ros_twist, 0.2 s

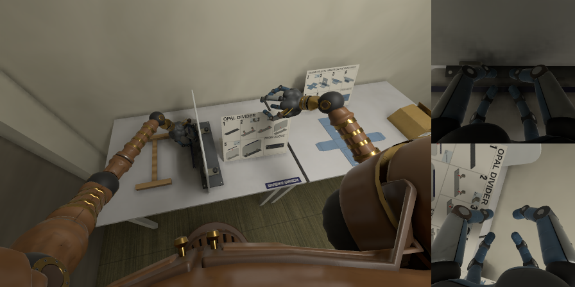R 665 -401 352, 71 41 -57, 71 -41 58, 65, tips 0 -42 179, 42 0 178, 0 42 179, -42 0 179. L 742 23 43, 1 -57 -82, -70 -59 40, 41, tips 0 32 179, 33 0 179, 2 -29 177, -30 3 177. Base. Head -11 56. Camera 104 -16 923, 54 -10 -84, -19 -98 0

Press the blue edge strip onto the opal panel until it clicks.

right_twist: {linear: {x: 0.000, y: -0.002, z: -0.001}, angular: {x: 0.00, y: 0.00, z: 0.00}}
right_gripper: {position: 0.065}
right_thumb: {thumb_x: 0.000, thumb_y: 0.000, thumb_z: 0.000}
right_index: {index_x: 0.000, index_y: 0.000, index_z: 0.000}
right_middle: {middle_x: 0.000, middle_y: 0.000, middle_z: 0.000}
right_ring: {ring_x: 0.000, ring_y: 0.000, ring_z: 0.000}
left_twist: {linear: {x: 0.002, y: 0.065, z: 0.001}, angular: {x: 0.00, y: 0.00, z: 0.00}}
left_gripper: {position: 0.052}
left_thumb: {thumb_x: 0.000, thumb_y: 0.000, thumb_z: 0.000}
left_index: {index_x: 0.000, index_y: 0.000, index_z: 0.000}
left_middle: {middle_x: -0.003, middle_y: -0.005, middle_z: 0.001}
left_ring: {ring_x: -0.010, ring_y: -0.010, ring_z: 0.003}
cmd_vel: {linear: {x: 0.000, y: 0.000}, angular: {z: 0.00}}
head: {pan: 0.00, tilt: 0.00}
